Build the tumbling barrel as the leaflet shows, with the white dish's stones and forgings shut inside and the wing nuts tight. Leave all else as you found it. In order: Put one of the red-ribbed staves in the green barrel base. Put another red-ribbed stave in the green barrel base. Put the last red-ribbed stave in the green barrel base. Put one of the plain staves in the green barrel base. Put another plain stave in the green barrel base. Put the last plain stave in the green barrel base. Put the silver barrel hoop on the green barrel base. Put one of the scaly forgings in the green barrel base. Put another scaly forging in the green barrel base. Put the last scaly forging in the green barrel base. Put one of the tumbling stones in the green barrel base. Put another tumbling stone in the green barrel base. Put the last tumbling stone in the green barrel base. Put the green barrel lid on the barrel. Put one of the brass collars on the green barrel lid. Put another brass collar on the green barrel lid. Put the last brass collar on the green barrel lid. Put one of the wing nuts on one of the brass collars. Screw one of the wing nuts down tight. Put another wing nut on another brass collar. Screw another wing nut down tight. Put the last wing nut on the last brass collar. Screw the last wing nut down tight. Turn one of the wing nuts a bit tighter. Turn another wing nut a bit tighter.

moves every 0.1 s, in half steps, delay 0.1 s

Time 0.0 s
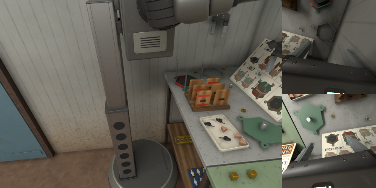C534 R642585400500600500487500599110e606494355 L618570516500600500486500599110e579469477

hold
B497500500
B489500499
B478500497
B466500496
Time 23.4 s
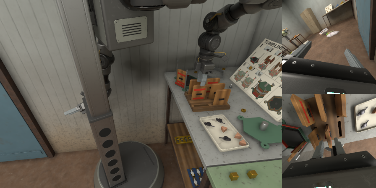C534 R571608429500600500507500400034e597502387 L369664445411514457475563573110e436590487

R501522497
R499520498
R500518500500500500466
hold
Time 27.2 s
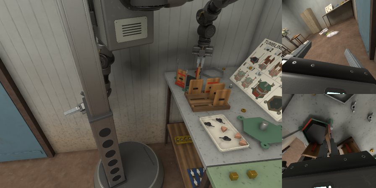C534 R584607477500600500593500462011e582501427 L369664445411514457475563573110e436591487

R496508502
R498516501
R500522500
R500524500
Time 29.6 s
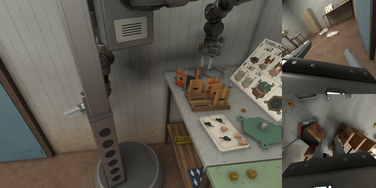C534 R589601462500600500559500419034e591498412 L369664445411514457475563573110e436591487

R523522426498574501500
R519522438500562500500
R515516456500544500500
R510512472500528500500
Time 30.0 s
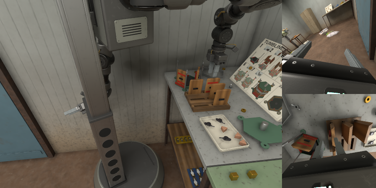C534 R594606447500600500512500401034e596504395 L369664445411514457475563573110e436591487

R505506488500514500500
R501502497
hold
hold
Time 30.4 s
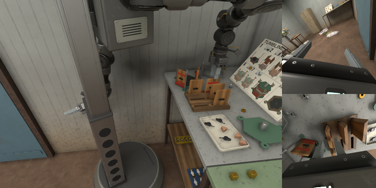C534 R594607445500600500505500400034e596505393 L369664445411514457475563573110e436591487

hold
R502508499500502500500
R502518499
R499524498
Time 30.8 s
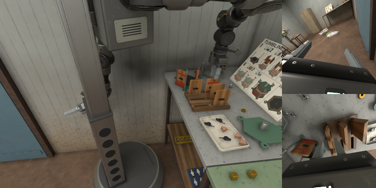C534 R595608445500600500504500400034e596506394 L369664445411514457475563573110e436591487

R498524501
R500520500
R500516500500500500466
R500510500
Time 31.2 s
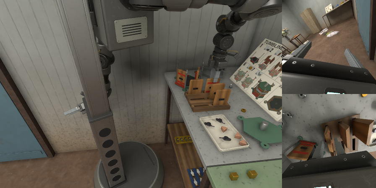C534 R595612445500600500505500400033e595509394 L369664445411514457475563573110e436591487

hold
R500500500
hold
hold
hold
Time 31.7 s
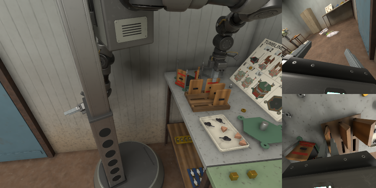C534 R594613445500600500505500400011e595509394 L369664445411514457475563573110e436591487

hold
R500490500
R500474500
R497450499
R495432498e506448490
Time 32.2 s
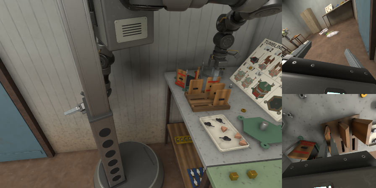C534 R594608445500600500504500400011e596506393 L369664445411514457475563573110e436591487

R495412498e506434490
R492402498e502428487
R484398495
R477404492
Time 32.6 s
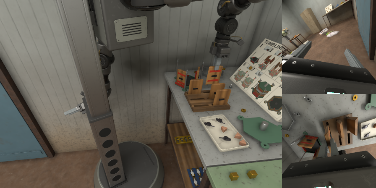C534 R592589444500600500505500400011e597492390 L369664445411514457475563573110e436590487

R470414491
R467430490e493440492
R472452490e491446500
R478470494e493458499
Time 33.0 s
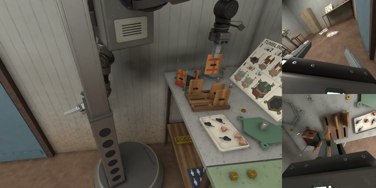C534 R587575443500600500505500400011e596483388 L369664445411514457475563573110e436590487

R489486497e495478503
Re498492501
hold
R500500500
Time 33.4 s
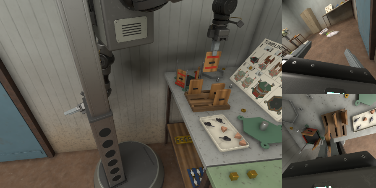C534 R585573442500600500504500400011e595477388 L369664445411514457475563573110e436590487

hold
B500500504
B500500516
B500500534
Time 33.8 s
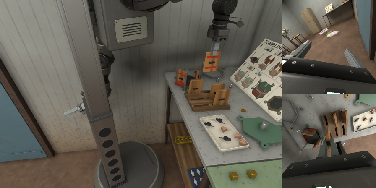C534 R585573444500600500506500400011e596477390 L369664443412514455474563573110e435590487

R500498504 B500500550
L500500500 B500500561
R498498505 B500500566
R498500501499500498500 L499500498 B500500567
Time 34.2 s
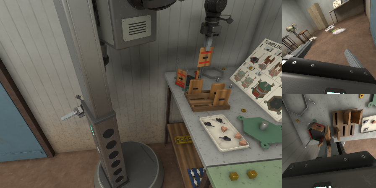C534 R580573465499600500523500403011e600477414 L367664428420514441462563567110e426590482

B500500561
B500500551
B500500535
B500500517
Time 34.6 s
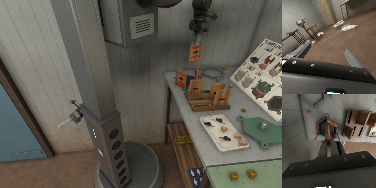C534 R573573483500600500537500407011e600477436 L368664414430514430452563561110e418590476

L501500502
R502498495
hold
L498500501
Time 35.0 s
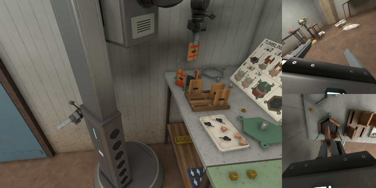C534 R573573483500600500538500407011e600477436 L368664413430514430452563560110e418590476

R499500503
hold
R500500500
hold
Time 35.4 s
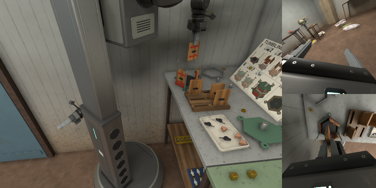C534 R573573484500600500538500407011e600477436 L368664414430514430452563560110e418590476

hold
hold
R499500503500490500500
R497500504500478500500
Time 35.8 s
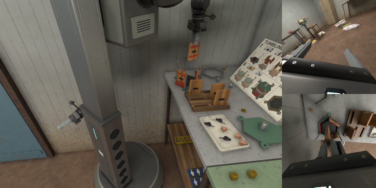C534 R573573483500600500538500408011e600477436 L368664414430514430452563560110e418590476

R497500506500458500500
R497500511500440500500
R494502515500422500500
R492502515500412500500
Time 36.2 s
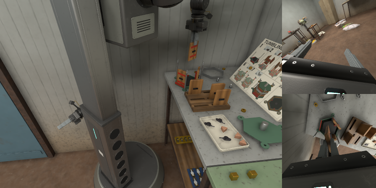C534 R572573485500600500572500431011e599477438 L368664414430514430452563560110e418590476

R493502517500406500500e485486519
R495502516500406500500e484482518
R493502517500404500500e486484517
R492502515500406500500e486488517
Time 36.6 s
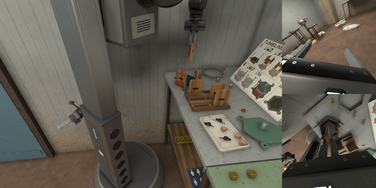C534 R571574489500600500600500491011e596474442 L368664414430514430452563560110e418591476

R495502516500406500500e484488518
R495502516500404500500e484486518
R493500517500404500500e483486518
R493500517500404500500e483486518
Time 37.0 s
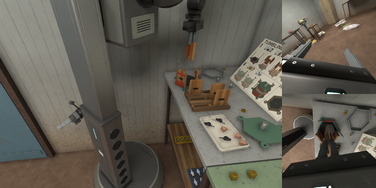C534 R570574492500600500584500554011e592471446 L368664414430514430452563560110e418590476

R494502515500404500500e484488516
R492502515501406502500e482488517
R494506515500408500500
R495510516500412500500e487504518
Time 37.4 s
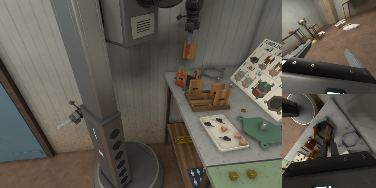C534 R568575496500600500532500595011e589469450 L368664414430514430452563560110e418591476

R496530514500424500500e498530517
R496552509500442500500e501546518
R498582505500464500500
R499600503500482500500
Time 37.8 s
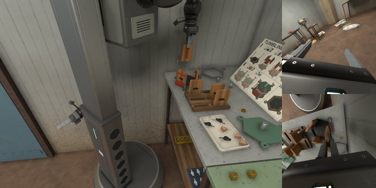C534 R568583498500600500492500600011e588474452 L368664414430514430452563560110e418591476

R500604500
R498594501
R500570500
R500542500
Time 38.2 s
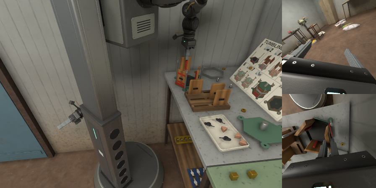C534 R568604498500600500487500599011e587492457 L368664414430514430452563560110e418591476

R500518500
R499506498
hold
hold
hold
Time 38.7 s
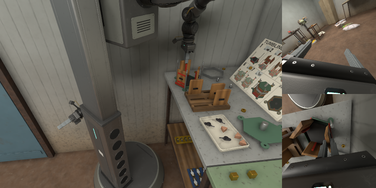C534 R568607498500600500487500599011e587494458 L368664414430514430452563560110e418591476

R497500499500498500500
R497504499
R497506499
R499508498
R499516498
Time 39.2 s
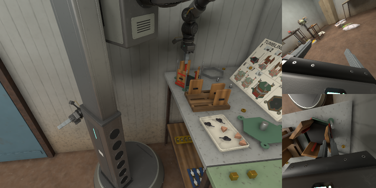C534 R567608498500600500486500599011e587495458 L368664414430514430452563560110e418591476

R500524500
R500524500
R502520499
hold
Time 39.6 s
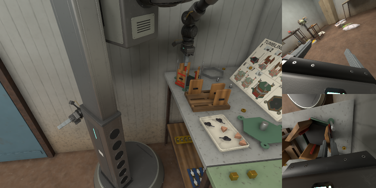C534 R567613498500600500486500599011e587499458 L368664414430514430452563560110e418591476

R499504498
hold
hold
R500500500500500500519
hold
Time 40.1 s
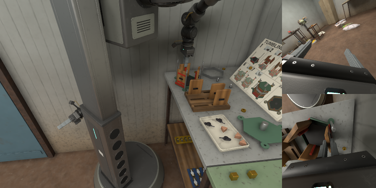C534 R567613498500600501486500599011e587499458 L368664414430514430452563560110e418591476

hold
hold
hold
hold
hold
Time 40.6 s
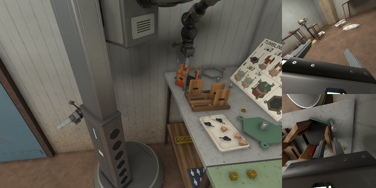C534 R567613498500600500486500599030e587499458 L368664414430514430452563560110e418591476

hold
R500486500
R501470497
R501450486
R501442468498502501504
R504444441e541464450
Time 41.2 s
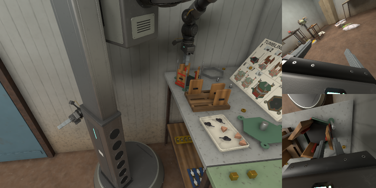C534 R567608497500600501486499599030e588495457 L368664414430514430452563560110e418591476

R506458415500504500500e551482431
R508482389500506500500e564508408
R508502373500506500500e559520404
R509518365498506501500e558540393
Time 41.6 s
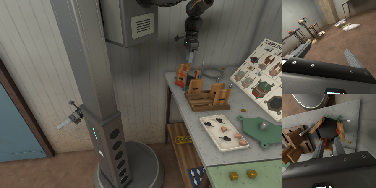C534 R568599477500600501490500599034e601492438 L368664414430514430452563560110e418591476

R510524367498506501500e550544391
R506530381498506501500e539544399
R505528400500504500500e528546405
R504522427500504500500e517538427
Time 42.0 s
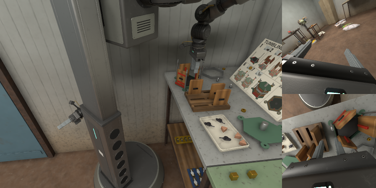C534 R570603455500600500493500600034e608498422 L368664413430514430452563560110e418591476

R503514455e507522455
R501506481e503510480
hold
hold
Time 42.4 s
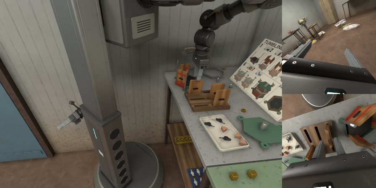C534 R571607443500600501495499600034e611504411 L368664413430514430452563561110e418590476

R500500500
hold
R500506500
R497512504498498501500
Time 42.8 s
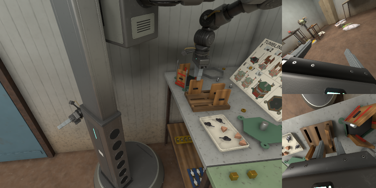C534 R571607443500600500495500600034e611504411 L368664414430514430452563560110e418591476

R497520506
R497524504
R500524500
R500520500
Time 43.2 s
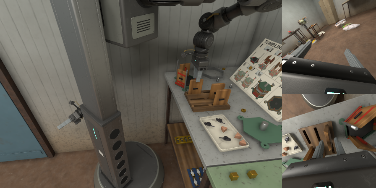C534 R570610444500600500494500600034e610507412 L368664414430514430452563560110e418591476

R500514500500500500466
hold
R500500500
hold
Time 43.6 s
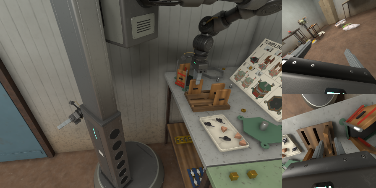C534 R570613444500600500494500600026e610509412 L368664414430514430452563560110e418591476

hold
hold
hold
hold
R500486500
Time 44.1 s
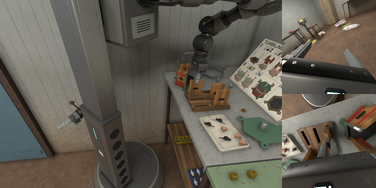C534 R570613444500600500494500600011e610509412 L368664414430514430452563560110e418591476

R498468501
R494442501500504500500
R488424502500510500500
R470414512500524500500e496432534
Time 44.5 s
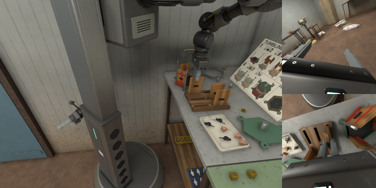C534 R570605444500600500496500600011e611502412 L368664414430514430452563560110e418591476

R448418521500542500500e483432566
R428430535499566498500
R417444545498584501500
R422456554498594501500
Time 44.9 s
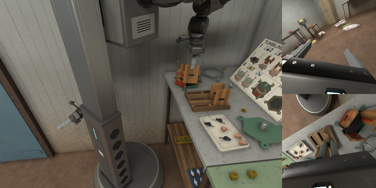C534 R561591448500600500524499597011e607492424 L368664413430514430452563560110e418591476

R435458560500598500500e447454595
R453458569500600500500e450448575
R473458576500600500500e459450550
R494458585500602500500e471456530
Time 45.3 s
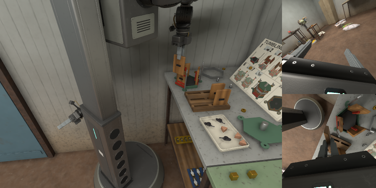C534 R547581462500600500584500554011e595480446 L368664414430514430452563560110e418591476

R510462590502598499500e480464518
R526470590503590501500e487478509
R534486584503582501500
R534518568500564500500
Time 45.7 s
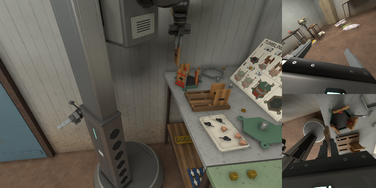C534 R549574480500600500599500490011e592475448 L368664414430514430452563560110e418590476

R527554547500544500500
R515592524502522499500
R507614510502510499500
R502616499e493588517
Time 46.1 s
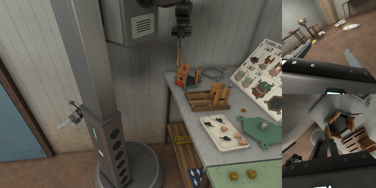C534 R554587489500600500593500462011e591489453 L368664414430514430452563560110e418590476

R501600497e492574514
R498574496
R499548498
R499522498
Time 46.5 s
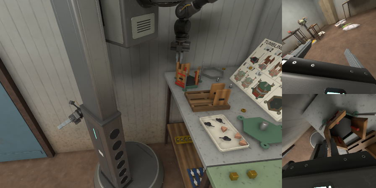C534 R554605489500600500592500462011e590501454 L368664414430514430452563560110e418591476

hold
hold
hold
R500500500
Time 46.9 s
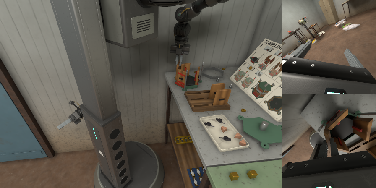C534 R554607489500600500593500462011e590502454 L368664414430514430452563560110e418591476

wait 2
R504500498
R508502498
R510506497
R505508497
R504516498
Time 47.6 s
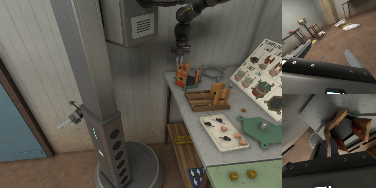C534 R555608489500600500593500462011e591503454 L368664414430514430452563560110e418591476

R500522500
R500524500
R500520500
R500512500
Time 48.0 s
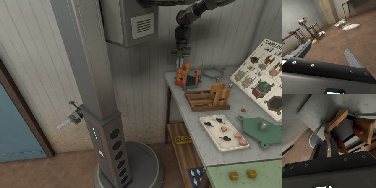C534 R556612488500600500593500462011e590506454 L368664414430514430452563560110e418591476

hold
R500500500
hold
hold
R500500500500500500519
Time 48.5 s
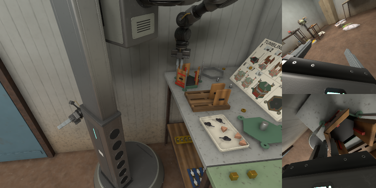C534 R556613488500600500593500462011e590507454 L368664414430514430452563560110e418591476

hold
hold
hold
hold
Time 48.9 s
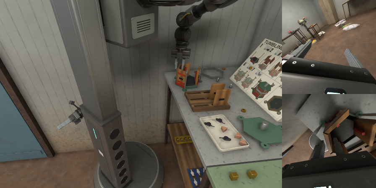C534 R556613488500600500593500462030e590507454 L368664414430514430452563560110e418591476

hold
R499488498
R501472497
R505454493500504500500
R510442485500508500504
